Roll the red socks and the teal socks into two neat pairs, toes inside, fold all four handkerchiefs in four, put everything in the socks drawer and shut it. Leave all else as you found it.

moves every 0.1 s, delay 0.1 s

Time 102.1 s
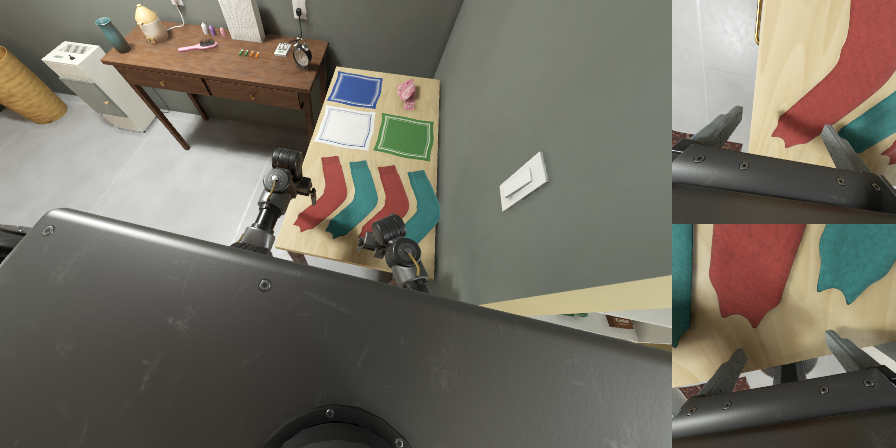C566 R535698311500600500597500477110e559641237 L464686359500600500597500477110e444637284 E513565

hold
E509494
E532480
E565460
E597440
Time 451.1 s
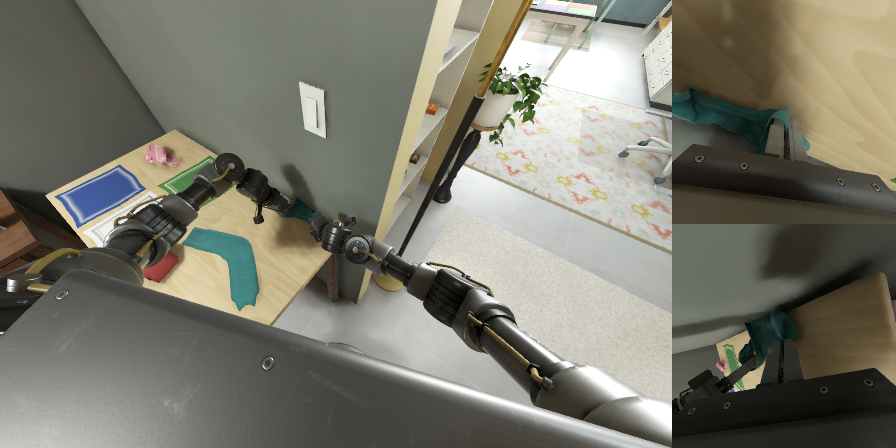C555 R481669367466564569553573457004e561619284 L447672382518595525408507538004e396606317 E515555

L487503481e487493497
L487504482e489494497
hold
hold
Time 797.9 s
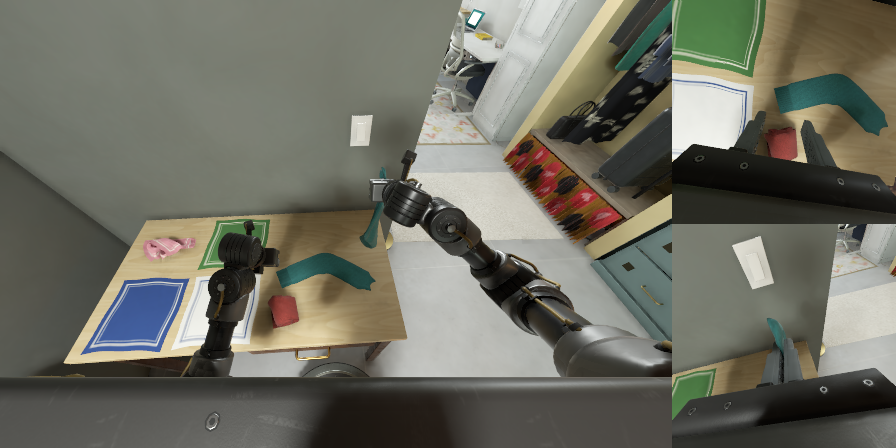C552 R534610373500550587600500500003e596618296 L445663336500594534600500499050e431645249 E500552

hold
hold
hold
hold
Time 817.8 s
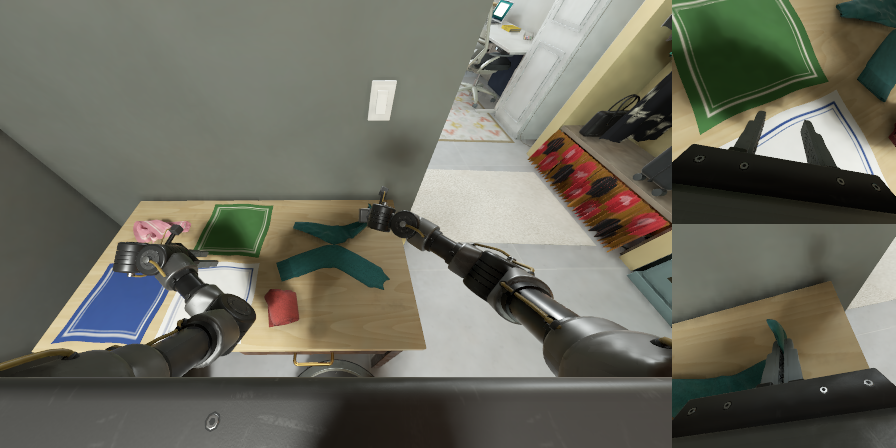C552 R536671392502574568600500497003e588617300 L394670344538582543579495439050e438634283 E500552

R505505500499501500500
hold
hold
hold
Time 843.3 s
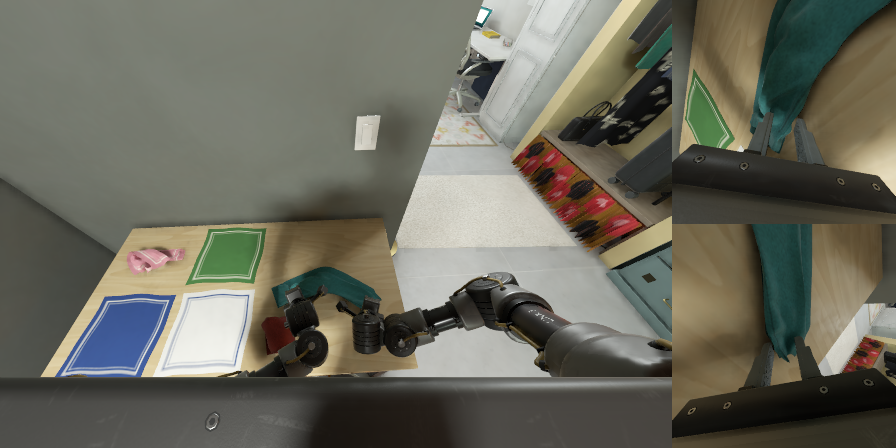C552 R527696311517581556524441577031e588623294 L465696319476581554538558429030e439646239 E500552

R509486498496504503500 L495486501e517499487
R519485503494507506506 L490485510500500501503e512499497
R524484507493508507500 L488484515e510499503
R524484507493508507500 L488485516e510499504
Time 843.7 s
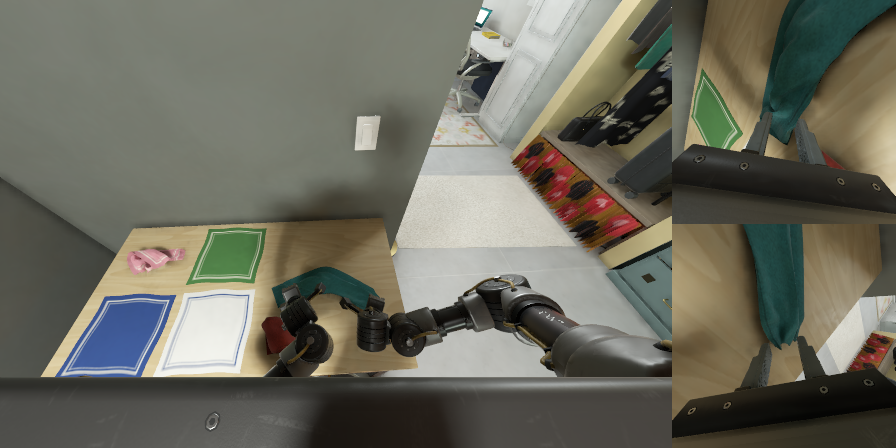C552 R532690311516585550532448579037e599624286 L462690321476581553538558428033e445645237 E500552

R525484507493508507500 L487484515e511498505
R523485507494508507500e515516452 L488485513e511498505
R516490505496505504500e507510470 L492490509e508499504
R506497502499502501503
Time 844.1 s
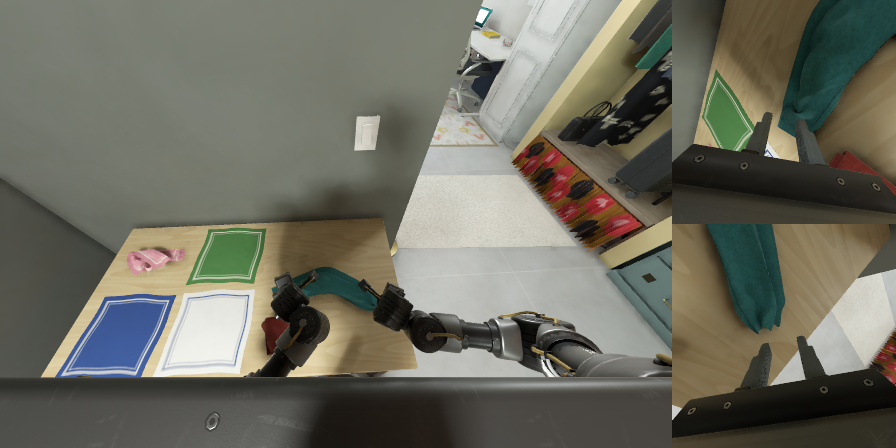C552 R542683314512591539546460579037e606631267 L457684327476581553538558428033e449645239 E500552

R501500502
hold
hold
hold
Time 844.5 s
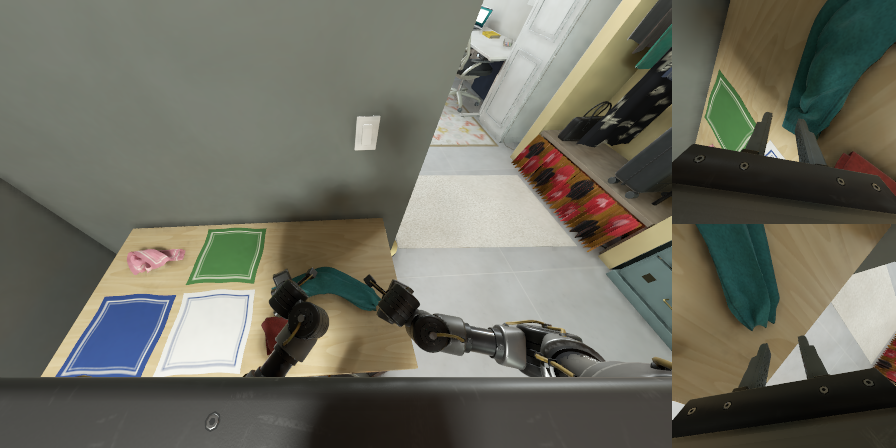C552 R543683314512591539546460579040e607630267 L457683327476581553538559428033e449645238 E500552

hold
hold
hold
hold
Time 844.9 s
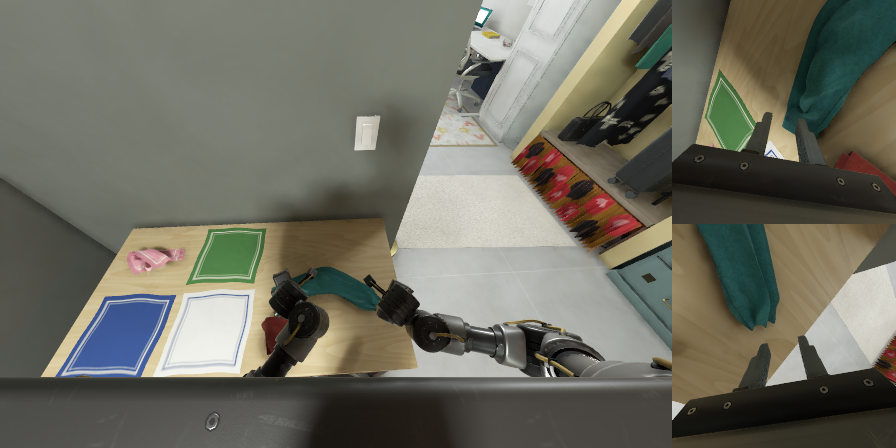C552 R543683314512591539546460579040e607630268 L457683328476581553538559429033e449645239 E500552

R500499500 L500499500
R500494500e500495499 L500494500e500495499
R500486500e500487498 L500486500e500486499
R500480500e500480499 L500480500e499480499
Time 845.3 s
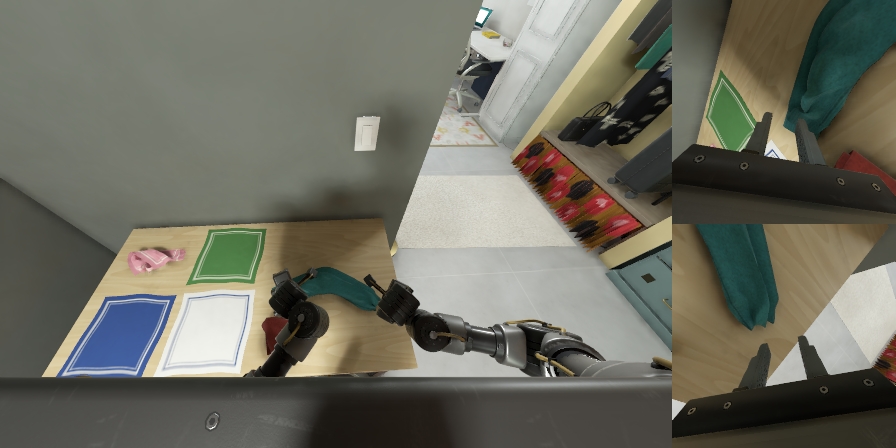C552 R543683314512591539546460579040e607630267 L457683328476581553538559428033e450645238 E500552

R499479499e500478499 L500479499e499478499
R499482499e499482499 L500482499e499481499
R500490500e500489499 L500490500e499489500
Re500497500
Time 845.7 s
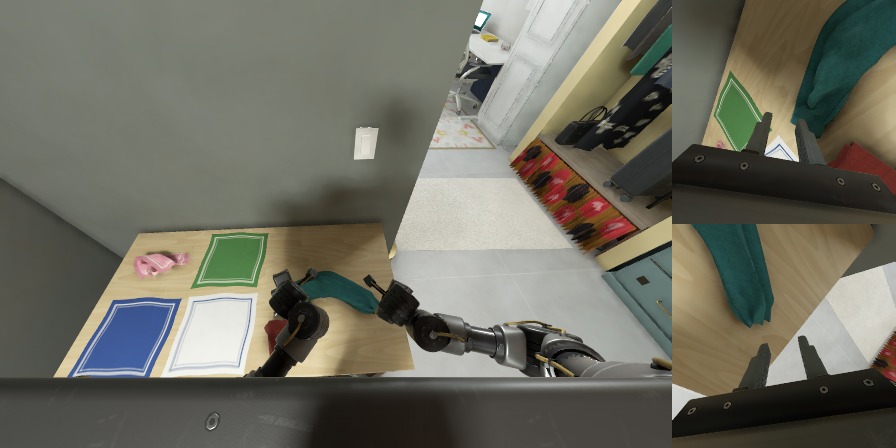C552 R543683314512591539546460579040e607630267 L457683328476581553538559429033e449645239 E500552

R500500500
hold
L500499500
hold
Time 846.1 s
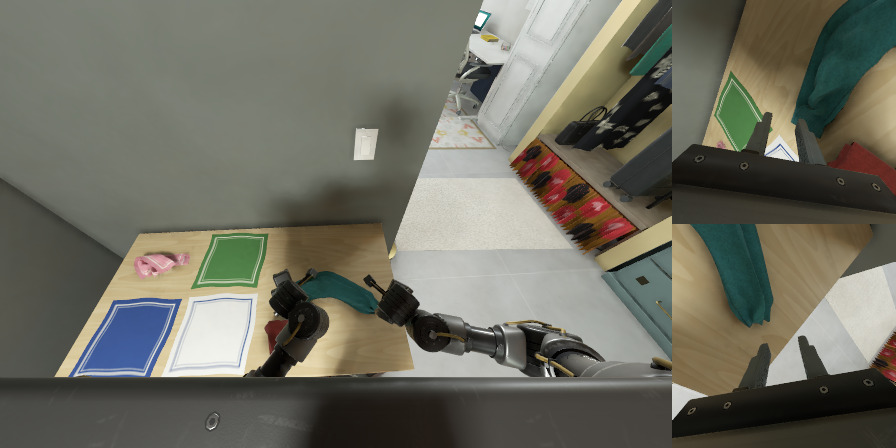C552 R542683314512591539546460579040e606630267 L457683328476581553538559428033e449645239 E500552

hold
L500500501500499498500
L499501504501498496500
L498501507502496494500
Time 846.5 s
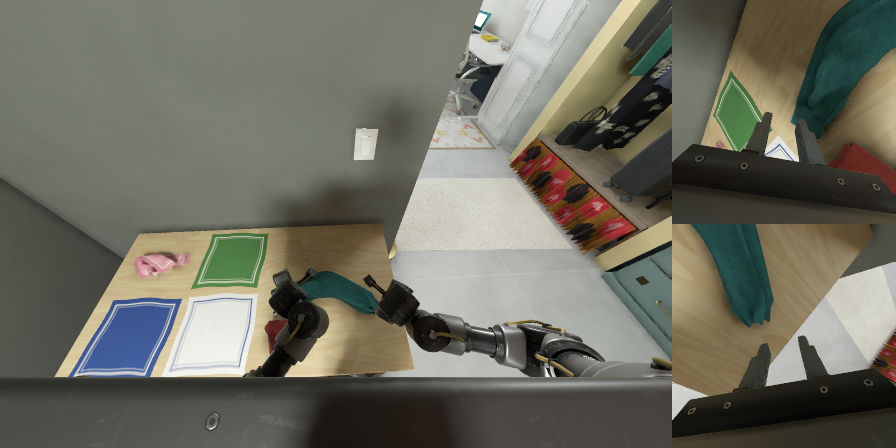C552 R542683314512591539546460579040e606630267 L457683328477581554541558429033e449645239 E500552

L497501509502494491500
L497501512502492488500
L497502513501490486500
L495503513500488485500
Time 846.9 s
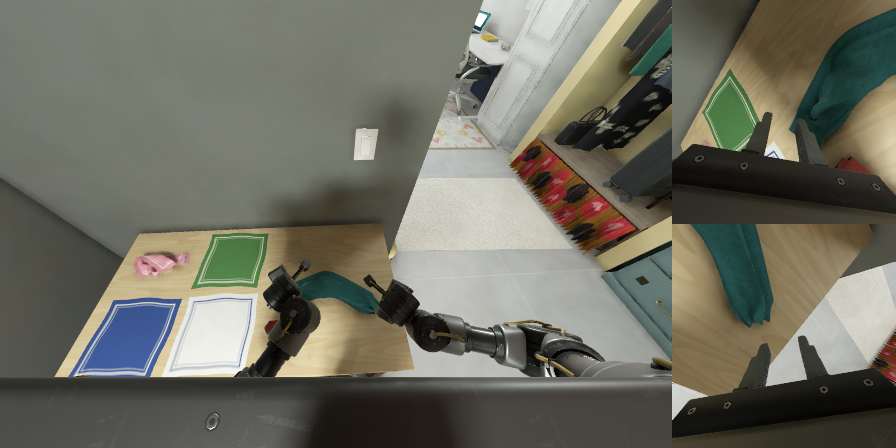C552 R543683314512591539546460579040e607630267 L456684333484583553557552436033e446645240 E500552

L493503513499487483500e491501504
L491502512498486482500e487501504
L488502509497484482500e486500505
L486502507495482483500e487500505
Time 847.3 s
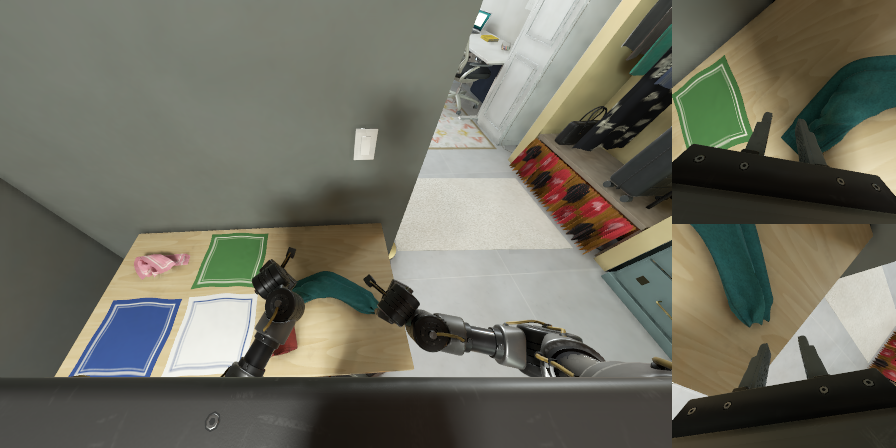C552 R542683314512591539546460579040e607630267 L452685338494587548580533450033e442646242 E500552

L484502504493481484500e487500505
L481502500492480485500e488500505
L479502497491479487500e489500504
L478501494490479490500e489500505
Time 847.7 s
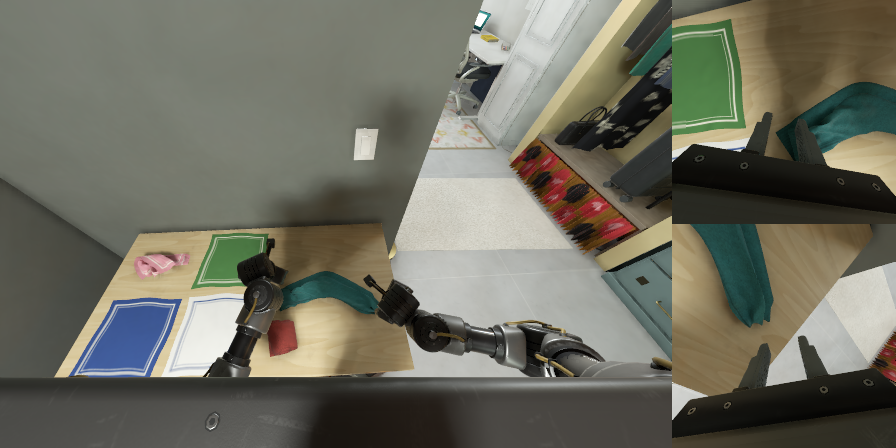C552 R542683314512591539546460579040e607630267 L444686339501593537596510474033e436646244 E500552

L476500492490479492500e489499505
L476500491490480494500e490499505
L477499491491481496500e491499504
L479499491491483498500e492499504
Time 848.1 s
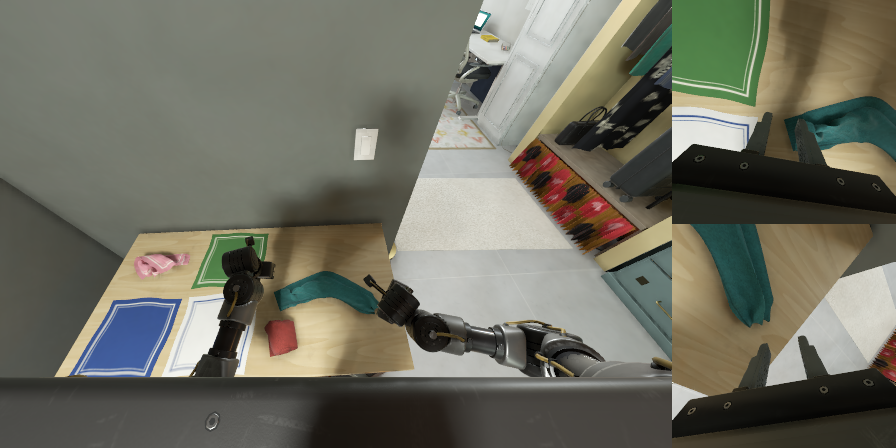C552 R543683314512591539546460579040e607630267 L435686336501597525600500499033e433646246 E500552

L481499491492485499500e493499503
L484499492494488500500e494500502
L488499494496491500500
L492499496498495500500
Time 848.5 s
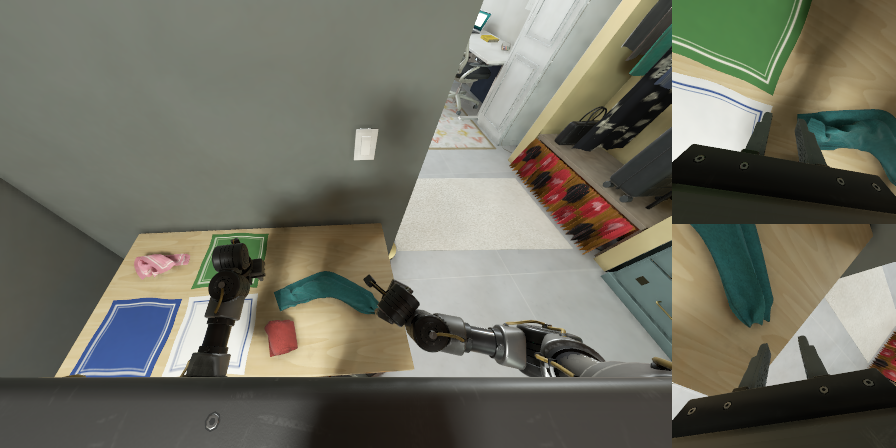C552 R543683314512591539546460579040e607630267 L427686332497599514598500520033e429645248 E500552

L497499498499498500500
L499500499
hold
hold
R499503500499507503500
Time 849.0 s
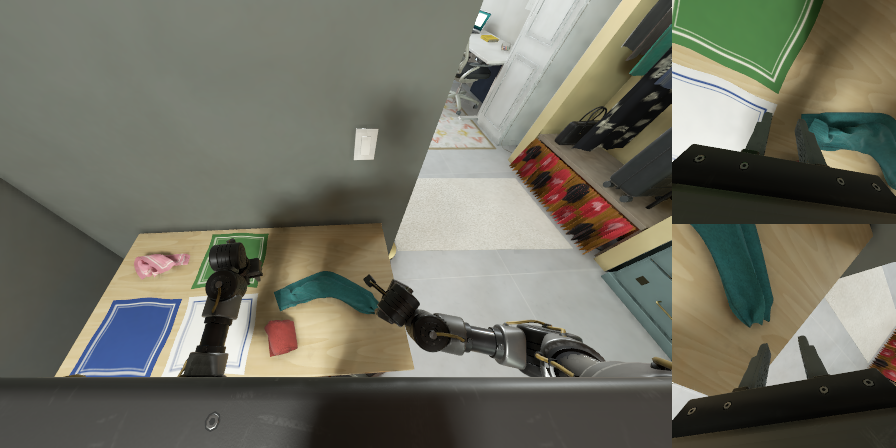C552 R542683314512591539546460579040e607630267 L426686331497599514597500522033e429645248 E500552

R498507501498514505500
R497509501497517506500
R497508502497518506503
R497508501497518505500
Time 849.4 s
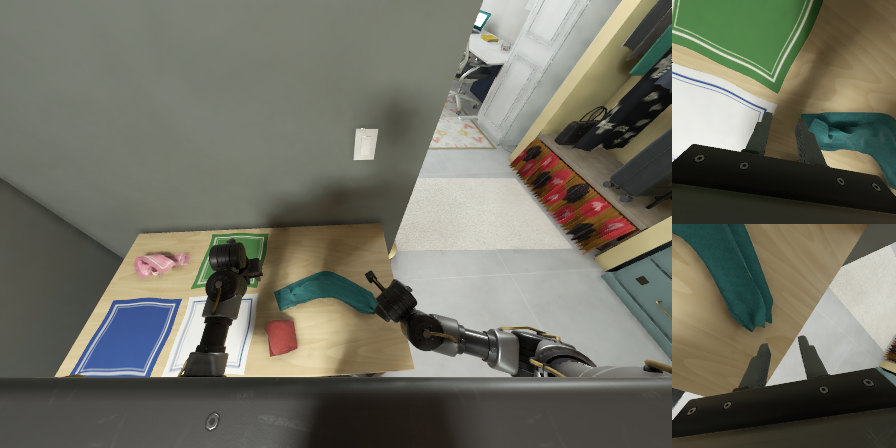C552 R542685315513593535560465572040e602634264 L426686331497599514597500522033e429645248 E500552

R497508501498518505500
R497508502498517505500
R497508502497517506500
R497507502497518506500
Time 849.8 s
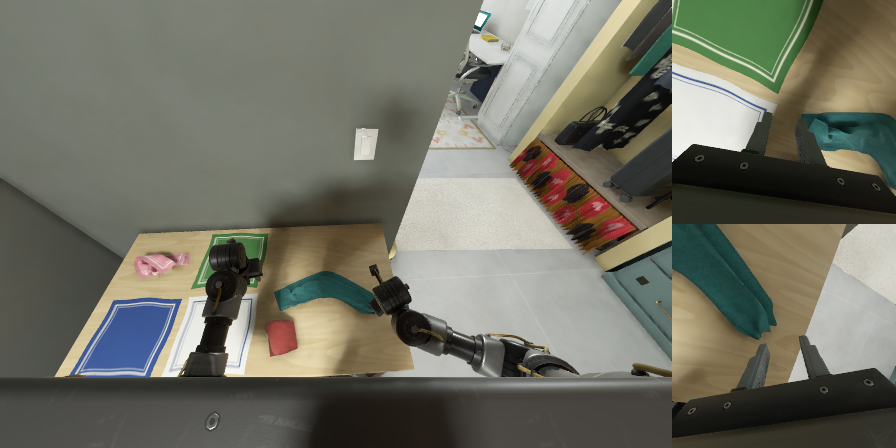C552 R540689315513596526581475552043e593639259 L426686331497599514598500522033e429645248 E500552

R497508501498518505500
R497508502498517505500
R496508501497517506503
R497508501497517506500
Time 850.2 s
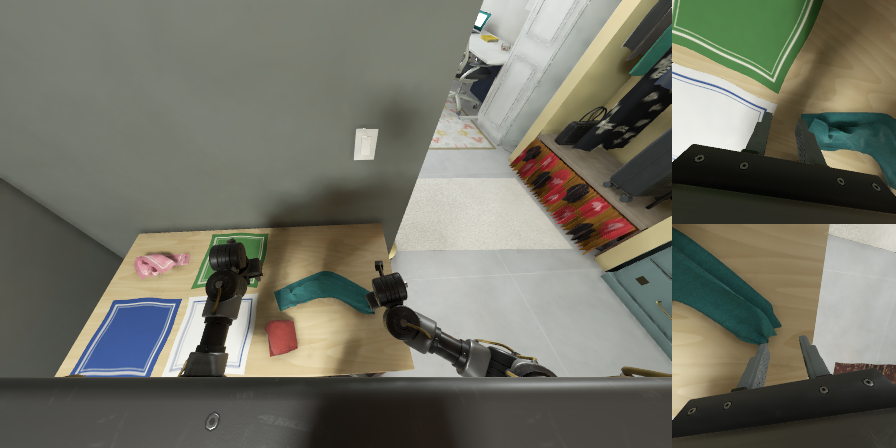C552 R539693316511598519594484530043e585642255 L426686331497599514598500522033e429645248 E500552

R497508501498518505500
R496507502498518505500
R496507503498518505500
R496508503497517505500
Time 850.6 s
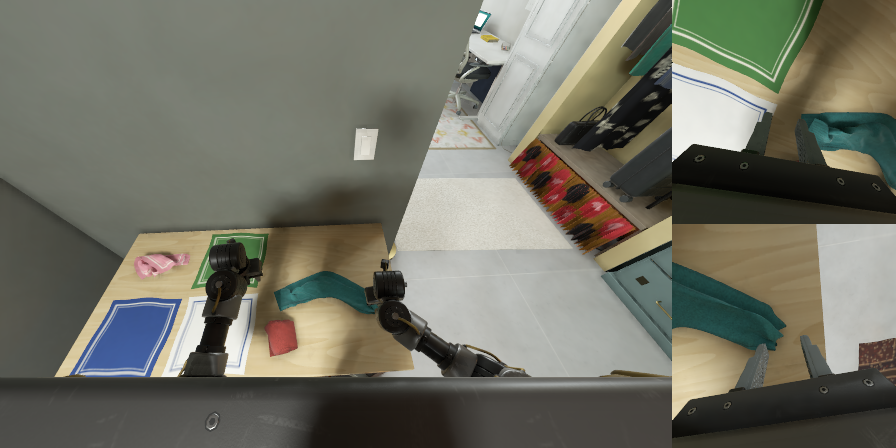C552 R538695317507599514599491508046e579643253 L426686331497599514598500522033e429645248 E500552

R496508502497517506500
R496507502498517506503
R496507501498517505500
R496507502498518505500
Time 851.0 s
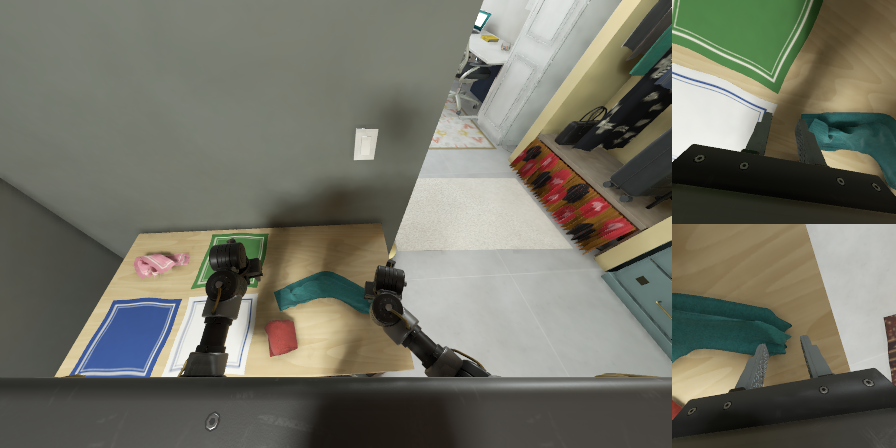C552 R536699318501600508598501480047e566645250 L426686331497599514598500522033e429645248 E500552

R496508503497518505500e473499500
R496508502497517506500e471498500
R496507502498516505500
R498504501499510503500
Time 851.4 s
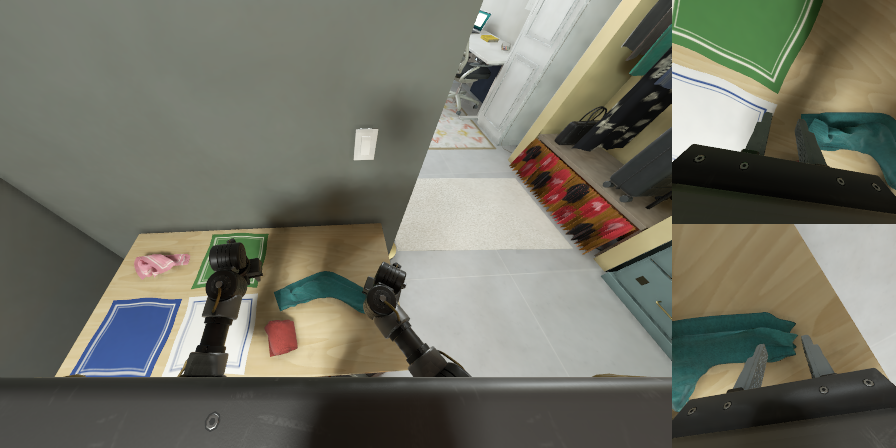C552 R534702319494600505589507456049e555645249 L426686331497599514598500522033e429645248 E500552

R499501500499504501500
hold
hold
hold
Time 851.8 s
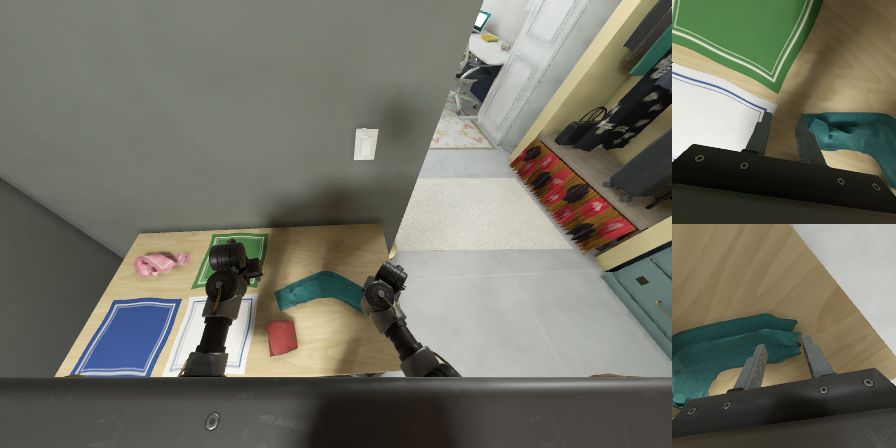C552 R534703319493600504586508450049e553645249 L426686331497599514598500522033e429645248 E500552

R500500500
Re503501495
hold
Re505501492
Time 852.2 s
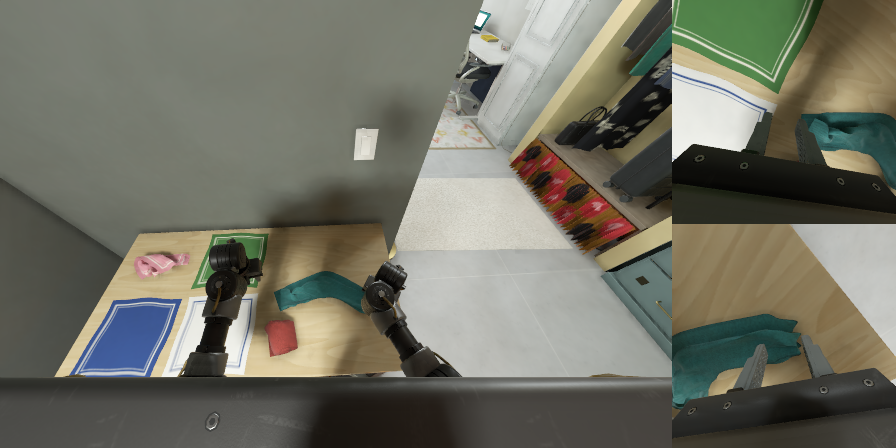C552 R534703319493600504586508450049e555645248 L426686331497599514598500522033e429645248 E500552

R500504501
R501518501e486499490
R499527500
R499523498
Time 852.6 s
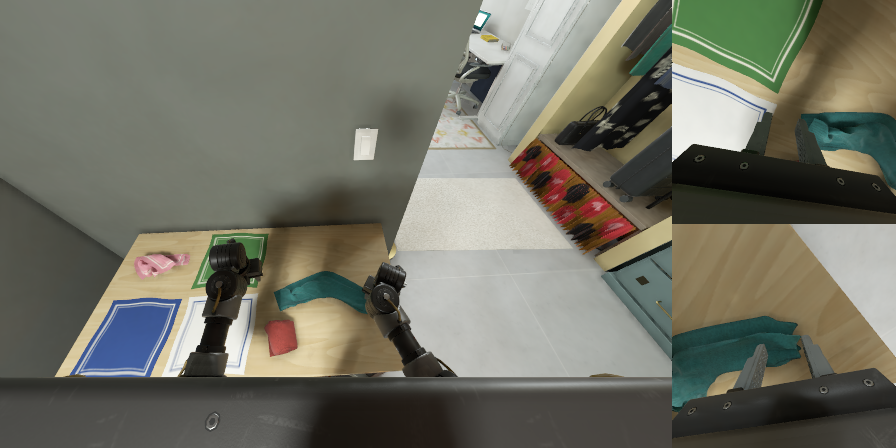C552 R534708319493600504586508450049e550645245 L426686331497599514598500522033e429645248 E500552

R499513499
hold
R500502499500500500490
R498502501500500500490
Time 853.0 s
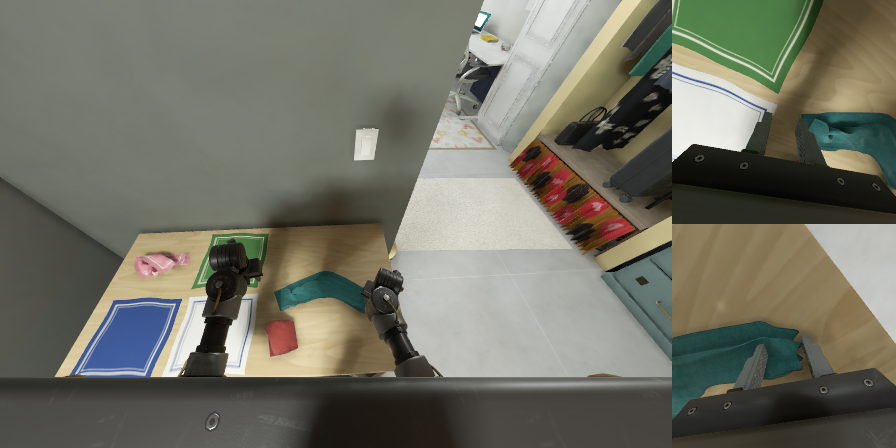C552 R534712319493600504586508450049e547644245 L426686331497599514598500522033e429645248 E500552

R496502502500500500490e502501500
R495502503500500500490e503501500
R496501503500500500490
R496501503500500500491
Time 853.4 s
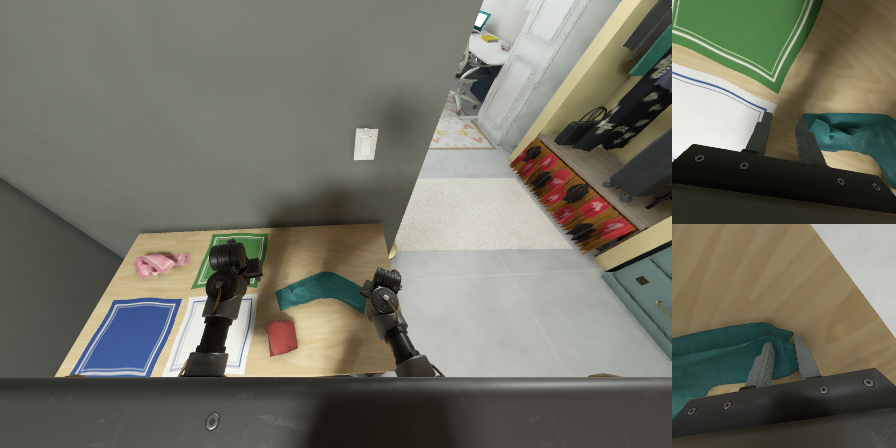C552 R532712320493600504586508450025e548644245 L426686331497599514598500522033e429645248 E500552

R495501503500500500490
R495501503500500500490
R495502502500500500493
R496502502500500500495
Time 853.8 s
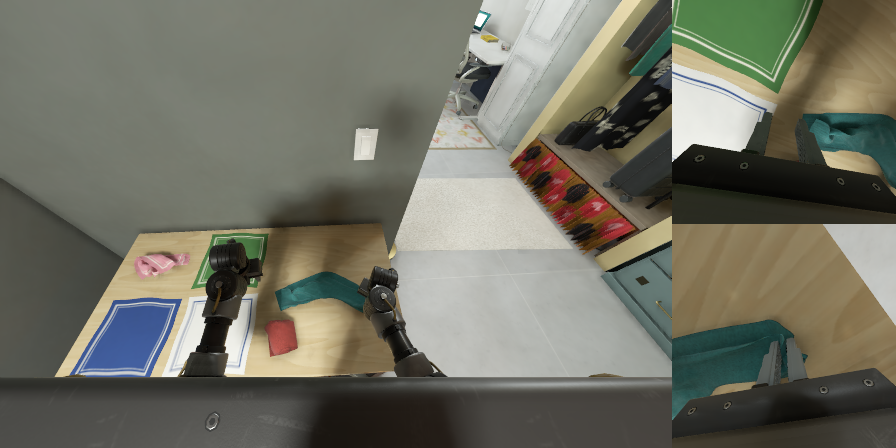C552 R530712321493600504586508450007e547644247 L426686331497599514598500522033e429645248 E500552

R497502501
R498502501
hold
hold
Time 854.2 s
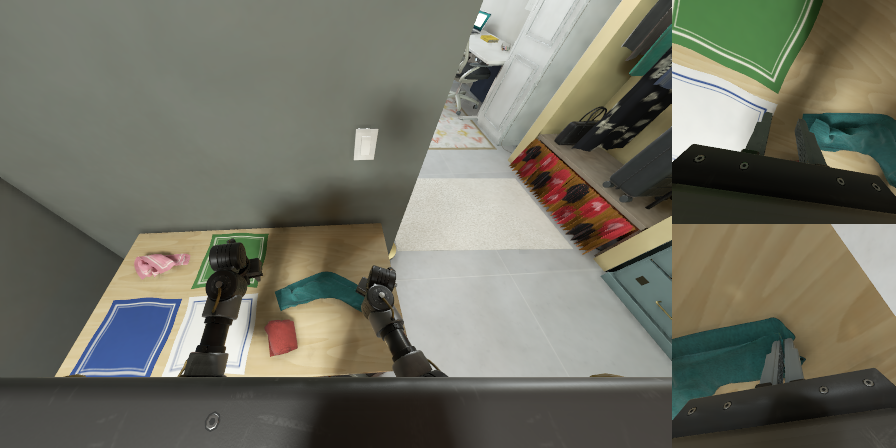C552 R529712322493600504586508450005e547644247 L426686331497599514598500522033e429645248 E500552

R500502500500500500490
Re506501497
Re512503496
Re514503496
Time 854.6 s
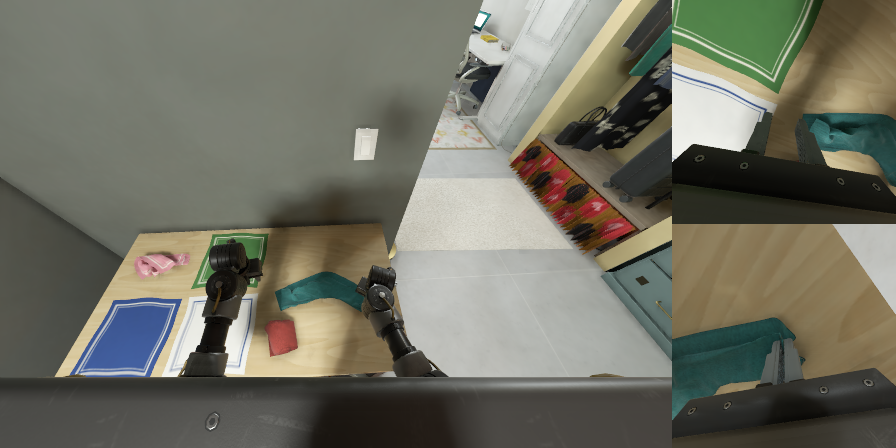C552 R529712322494600505586508450004e550644247 L426686331497599514598500522033e429645248 E500552

R500502499e513502497
Re512501498
Re511501500
Re511501502
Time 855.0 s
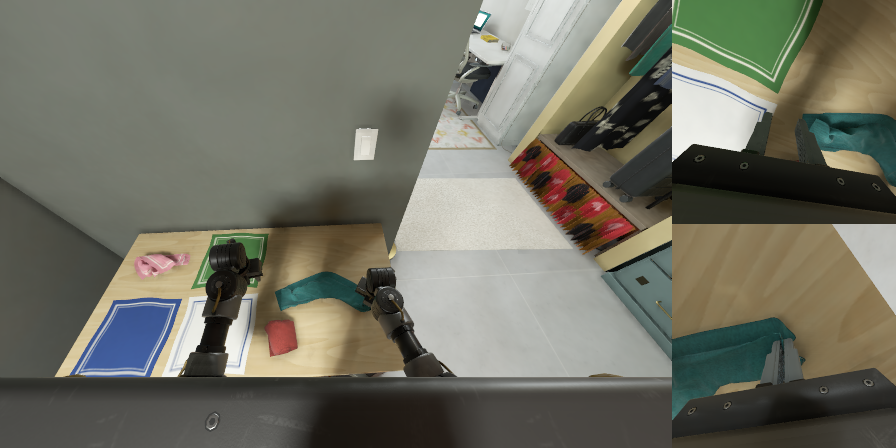C552 R529712322494600505586508450004e555645246 L426686331497599514598500522033e429645248 E500552

Re510501504
Re509500505
Re510500507
Re510499509
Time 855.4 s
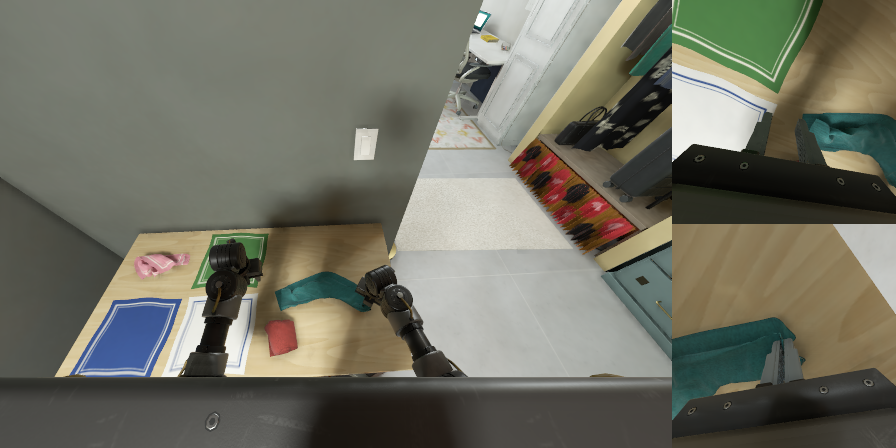C552 R529712322493600505586508450004e560645248 L426686331497599514598500522033e429645248 E500552

R500497500497500496500
R499492500494500492500
R498489501493500490500
R498488501494500489500
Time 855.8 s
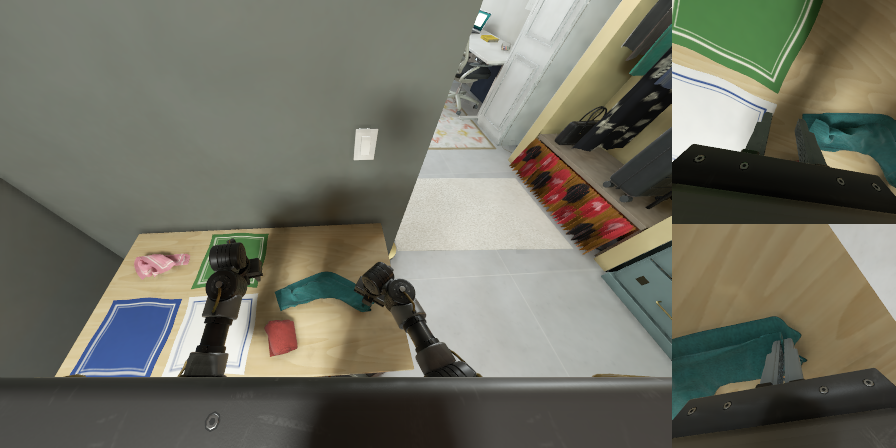C552 R529710322500600500587500450004e560644254 L426686331497599514598500522033e429645248 E500552

R496490503494500489500
R493492504494500489500
R491493506493500489500
R489494506493500489500
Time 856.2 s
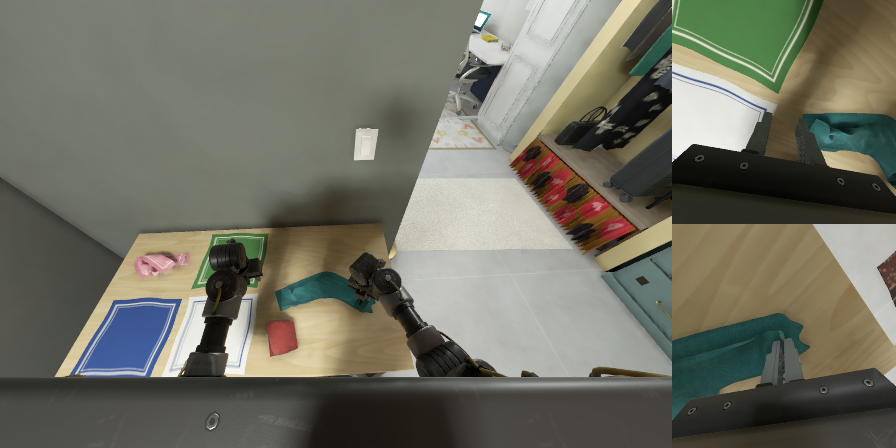C552 R526707323516598491585482451004e556641264 L426686331497599514598500522033e429645248 E500552

R488498507494500489500
R487504507494500489500
R488507507494500489500
R488506507494500490500
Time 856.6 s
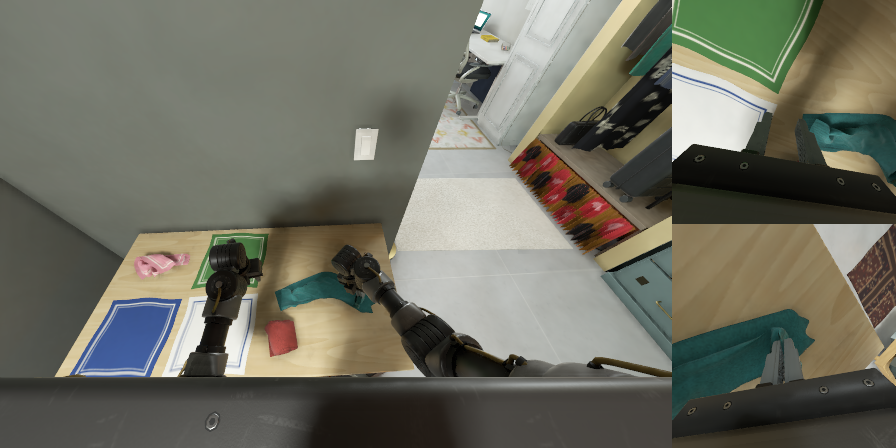C552 R522707326532593482580464453004e547635278 L426686331497599514598500522033e429645248 E500552

R492504505496500493500
hold
hold
hold
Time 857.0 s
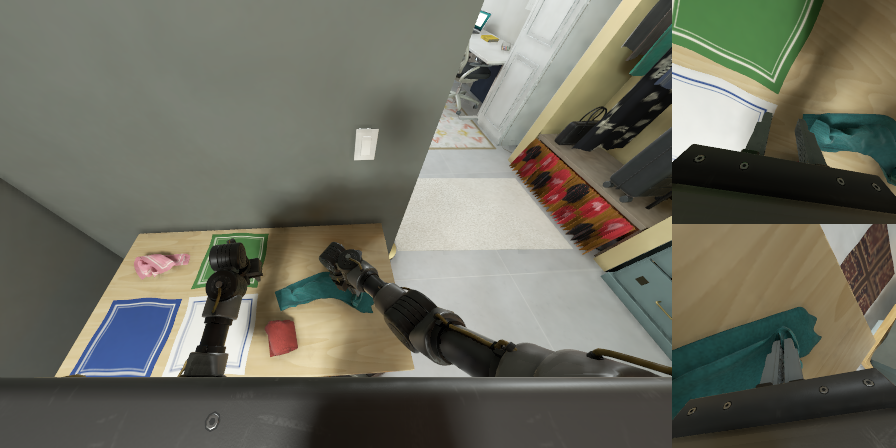C552 R519708327539589478577455455004e542630283 L427686331497599513598500522033e429645247 E500552

hold
hold
Re499498504
hold
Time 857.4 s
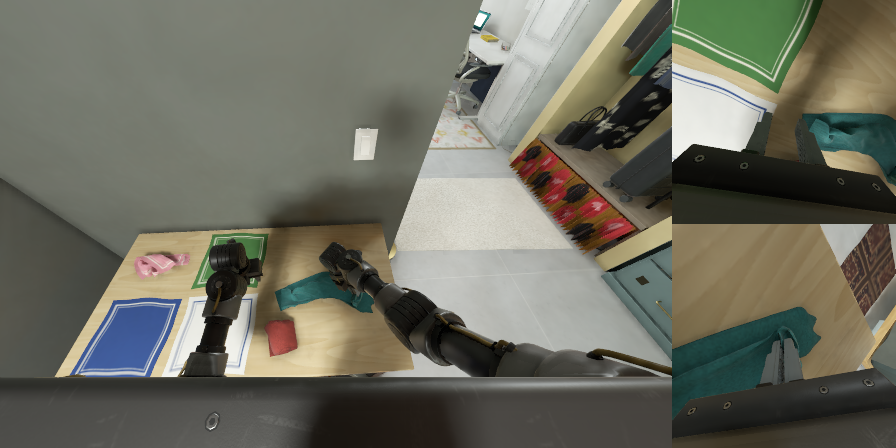C552 R519708327539589478577455455004e542630284 L426686331497599514598500522033e429645248 E500552

Re499496506
R500499500500500500513
R498500501500500501500
R496502502500500502524
